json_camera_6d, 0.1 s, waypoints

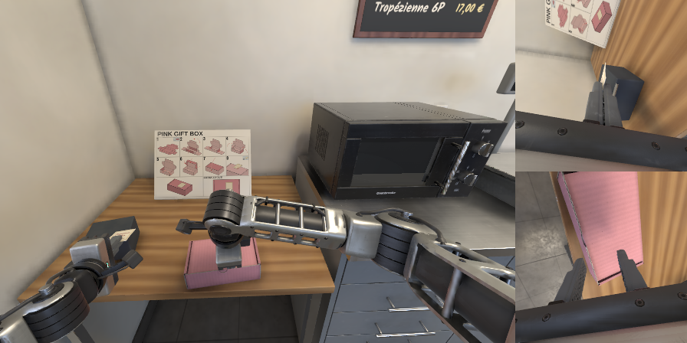R -67 200 511, -6 63 77, -14 -77 62, 44. L -346 172 511, -23 -17 96, 7 98 19, 0. Base. Camera 521, 0 -89 -45
{"right": {"position": [-0.067, 0.200, 0.511], "rotation": [-0.988, 0.074, -0.132, -0.141, -0.772, 0.620], "gripper": 0.044}, "left": {"position": [-0.346, 0.172, 0.511], "rotation": [0.970, -0.110, 0.216, 0.068, 0.979, 0.193], "gripper": 0.000}, "base": [0.000, 0.000, 0.000]}

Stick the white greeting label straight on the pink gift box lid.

{"right": {"position": [-0.069, 0.192, 0.519], "rotation": [-0.989, 0.071, -0.133, -0.138, -0.776, 0.616], "gripper": 0.037}, "left": {"position": [-0.262, 0.183, 0.510], "rotation": [0.979, -0.092, 0.181, 0.054, 0.978, 0.202], "gripper": 0.000}, "base": [0.000, 0.000, -0.001]}
